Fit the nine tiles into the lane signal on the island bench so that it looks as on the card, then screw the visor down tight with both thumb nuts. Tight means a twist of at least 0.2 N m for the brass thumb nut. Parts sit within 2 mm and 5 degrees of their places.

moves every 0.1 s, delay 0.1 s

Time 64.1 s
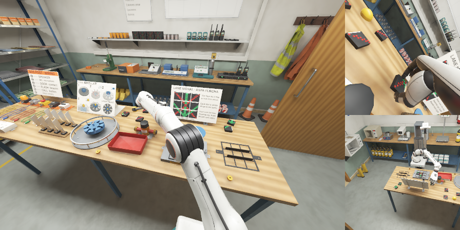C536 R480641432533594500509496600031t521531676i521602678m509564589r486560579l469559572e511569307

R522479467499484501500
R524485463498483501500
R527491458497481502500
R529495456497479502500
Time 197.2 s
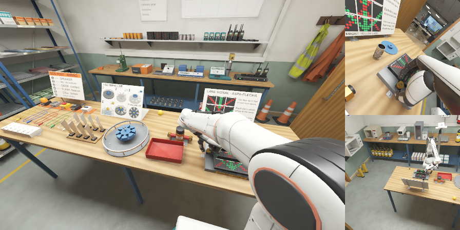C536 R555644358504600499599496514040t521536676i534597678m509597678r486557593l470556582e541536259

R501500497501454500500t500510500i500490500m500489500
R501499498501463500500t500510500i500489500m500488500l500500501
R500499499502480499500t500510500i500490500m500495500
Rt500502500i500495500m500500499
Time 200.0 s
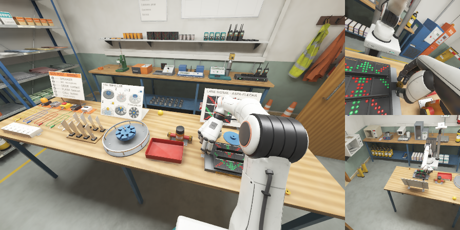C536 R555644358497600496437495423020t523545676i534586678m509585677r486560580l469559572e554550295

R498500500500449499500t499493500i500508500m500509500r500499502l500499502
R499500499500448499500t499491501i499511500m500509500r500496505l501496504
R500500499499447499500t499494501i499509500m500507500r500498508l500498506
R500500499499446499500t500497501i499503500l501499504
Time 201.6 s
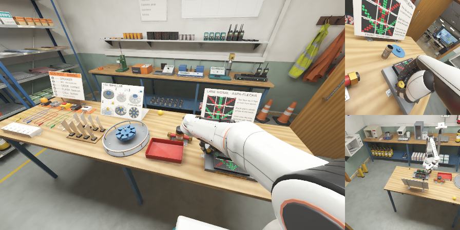C536 R555645358505600501596495528019t522547676i533587677m509588677r486557592l470556583e543535254

Ri499493498m500493497r500500496l501501496
R501498499t500508498i499496499m500495499r500500496
R501497499r500501496l500501497
Rr499501496l500501497
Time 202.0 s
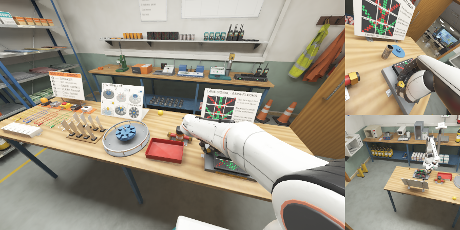C536 R555645358505600501596495528018t522548676i533587677m509588677r486557587l470557578e543535254

Rt500510498i499495499m499494498r499501496l500501497
hold
Rt500511497r500501497l500501497
R501498500500516500500t501516495i499492498m500491497r500502498
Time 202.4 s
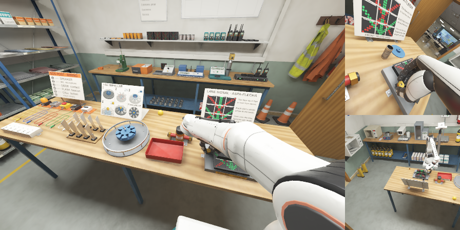C536 R555645358505600501596495529018t522548676i533586678m509588678r486558582l469558575e543535254

R501498500500538500500t501517494i499492497m500491496
R501499501500551499500t501520493i499491497m500490495r499502499
R501499501499555499500t502522493i498490497m499488495r499502499l500501500
R501499500499556500500t503525491i498490496m499487494
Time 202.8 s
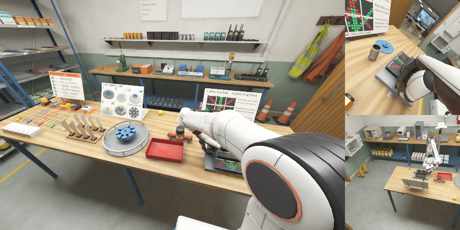C536 R555645358505600500598495481016t521548676i534585677m509587678r486560580l469559572e539538269

R501499500499556501500
R500499499499541501500
R500499498499518501500t506523492
hold
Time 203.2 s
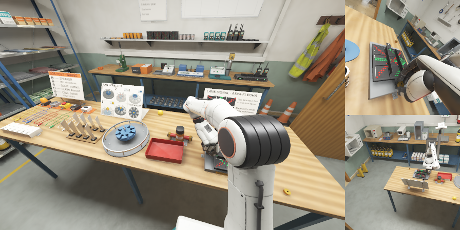C536 R555645358504600496557494418014t518550675i534585677m508587677r485561580l468560572e539546289

hold
R500499498500519500500
R500499498500535500500
R500499498500526501500
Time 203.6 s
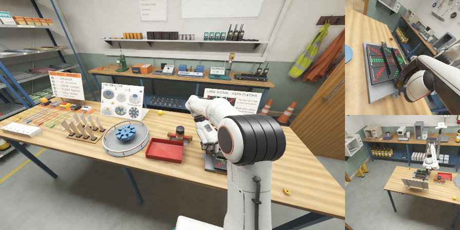C536 R555645359503600495544494410014t518550675i534585677m508586677r485561580l468560572e541548292

Rt509523492i497489497
hold
hold
R499499498500520500500t511523492
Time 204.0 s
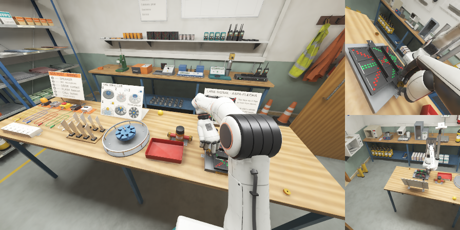C536 R555645359502600495523495403014t517550675i534584677m508586677r485561580l468560572e543549295

R499499498500536500500
R499499498500527501500
R498499498500510501500
hold
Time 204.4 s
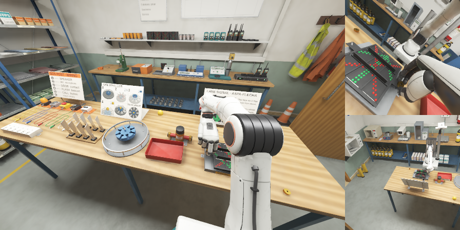C536 R556645359500600494490494401014t517550675i534584678m508586677r485561580l468560572e547551298

Rt512524492i497489496
R498499498500504501500
R498499498501520501500
R498499498501534501500
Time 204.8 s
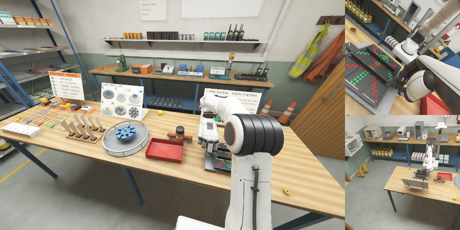C536 R556645359500600494487494401014t517550675i535584677m508586677r485561580l468560572e548551298

R498499498500527501500t514524492i496488496
hold
Rt513525491i497485495m500497499
hold
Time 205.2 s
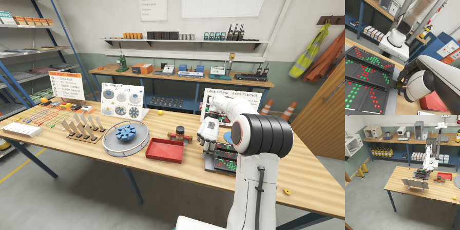C536 R555644359498600494455494411012t519549676i534587678m508580674r485561580l468560572e552551297

R501500497501502500500t513523492i497487495m500499500
R501500497501510500500t513520493i497488495m500500501
R502500497500517500500t510514496i497491497m500501501
R502499497500513500500t504505499i499497500m500500499
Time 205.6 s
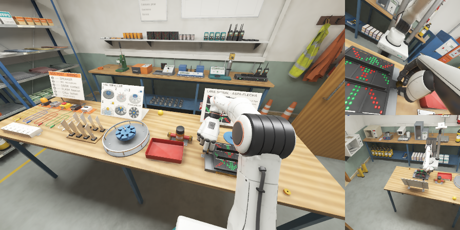C536 R555644359498600495450495414013t519549676i534587678m508580675r485561580l468560572e553551296

Rt501500500i500500501m500499499
Rt502499500i500501500m500500499
Rt502499500i500502500m500501500
Rt502499499i500502499m500503500
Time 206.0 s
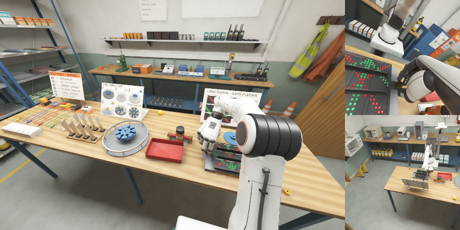C536 R555644359497600495440494420017t517546676i535588679m508581675r485561580l468560572e554550295

Rt502495500i500505500m500507501r500499502l500499502
Rt503490500i500508500m501515502r500500505l500500504
Rm501512502r500498505l501498505
R500500499i499504500m501507502r500497509l502497508
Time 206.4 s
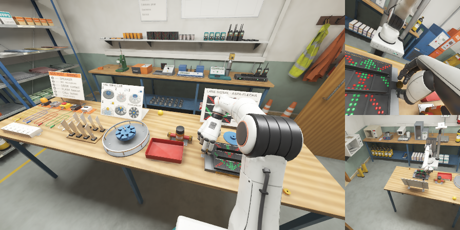C536 R555644359497600495440495420029t520541676i534593678m508589676r485560582l468559574e554550295

Rt500499500m500502501r500498507
Rr500499507l500500504
Rr500500503l500500502
Rr500500502l500499502
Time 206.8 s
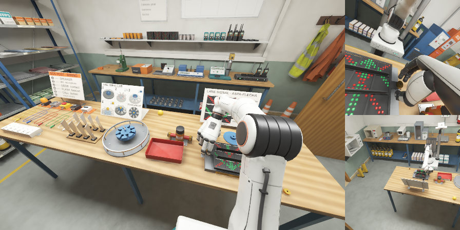C536 R555645359497600495440495420040t521536676i533597678m509597677r486558591l469556582e554550295

R501498499r500500501l501499501
Rl501499501
R501496498
R502488496
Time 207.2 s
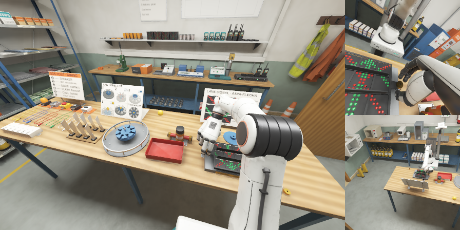C536 R556644359497600495440495420040t521536676i533597678m509597678r486557593l470555584e554550295

R506480492500498500500t500498500i500502499m500502500
R518478480500492500500
R529483466500486500500i500501500
R538490456499481500500
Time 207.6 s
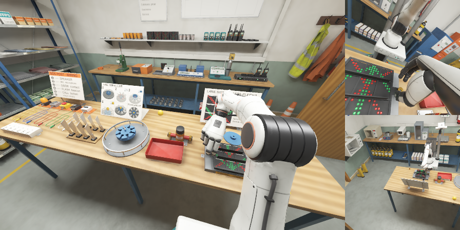C536 R561637352497600496447495415043t521534676i533599677m509598678r486557594l470555584e554547290

R543496452499476500500
R546500452498472499500
R548501454498470499500
R552501458498469499500
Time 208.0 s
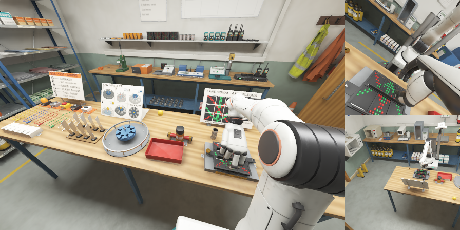C536 R579635333498600497482496402044t521534676i533599678m509599678r486557594l470555584e553540277

R556501462498468498500
R558502469498469498500
R561502473498469498500
R564502478498470498500
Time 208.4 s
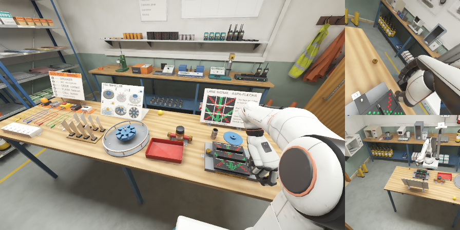C536 R604636318499600496529497404044t521534676i533599678m509599678r486557594l470555584e551536263

R563504482499471498500
R559509484499475497500
R554515486500479497500
R539521491500484497500
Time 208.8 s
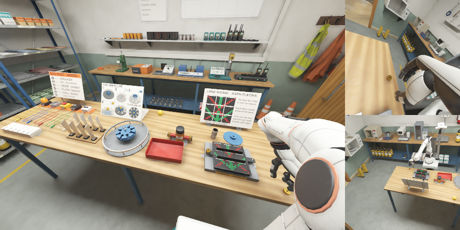C536 R631639310501600496564496424044t521534676i533599678m509599678r486557594l470555584e551535257

R524526494500490497500
R511523497500495497500
R503517499
R500509500
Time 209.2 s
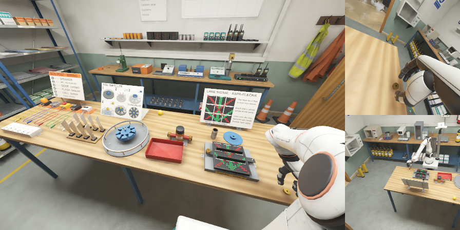C536 R640649308503600496574495433044t521534676i533599678m509599678r486557594l470555584e554536258

hold
hold
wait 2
R499500499
R499501499
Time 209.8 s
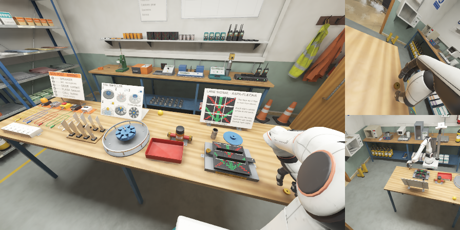C536 R640651308504600496574494433044t521534676i533599678m509599678r486557594l470555584e554536259

hold
R499500500
hold
hold
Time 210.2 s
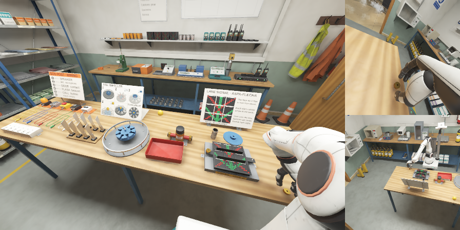C536 R640651308504600496574494433044t521534676i533599678m509599678r486557594l470555584e554536259

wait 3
R502506499
R504513498500499500500t501502500i500497500m500498500
R503514498i500499500m500499500
R502510499t501506499i500497499m500498499r500500498l500501498
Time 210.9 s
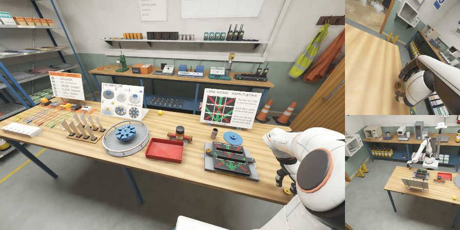C536 R641654307504600496574494433043t521534676i533598678m509598678r486557594l470555584e556537261

R501506500t500503500i500496500m500496500r500500501l500500501
R500503500t500508500i500490500m500491500r500500501l500500501
Rt500508501i500490501m500490501r500500501
Rt500509500i500494500m500490500l501500500
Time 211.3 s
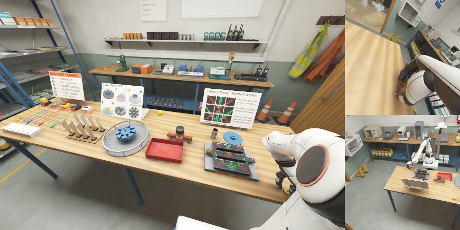C536 R641657307504600496574494433032t522540676i533592678m509593677r486557594l469555585e557537262

Rt500502500i500495500m500496500
Ri500498500m501500500
Rt500505499i500496499m500498499r500500498l500500499
Rt501511497i499495498m500496498r500500496l501500496
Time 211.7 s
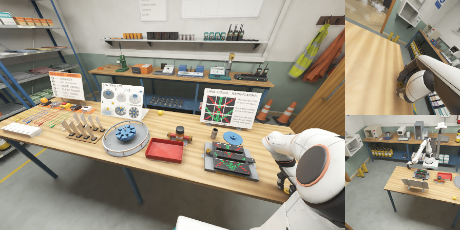C536 R641657307504600496574494433020t522545677i534585679m509586678r486557594l470555585e557537262

R500498500t501510497r500500496
R499490501500499500500t501510497i499495498m500495498r500500496l501501496
R497480504500497500500r500500496l501501496
R489473514500488500500i499494499r500501496
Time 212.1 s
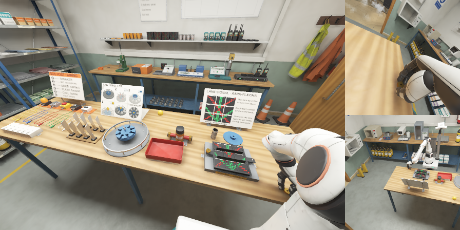C536 R641656307504600496575494434017t522547676i534585678m509585677r486557590l470556580e556537261

R482472524500478501500r500501496l500501497
R478475529500471501500t501510498r500501496l500501497
R478479531501468500500t501511497i499493498m499494498r500501496l500501497
R477483532501466500500t501513497r500501496l500501497
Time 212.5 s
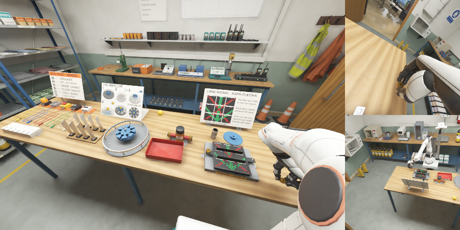C536 R635645317505600497591494458017t522547676i534584678m509585677r486558585l470557576e548535252

R477486531501467501500t501514496i499493497
R475487533501466501500i498492497m500493498r499502498l500501498
R475488534501467501500l500501499
R477492533502473501500
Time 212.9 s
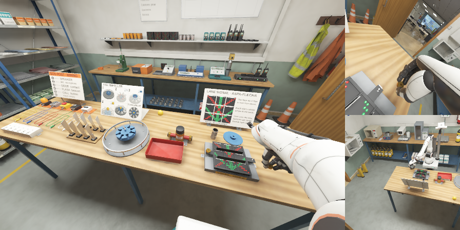C536 R625638331506600499600494507016t521547676i534584678m508584678r486559581l469559573e542535242

R481498528502480501500t502514496r500502499
R487505518502489501500
R494509508502496501500
R498507502
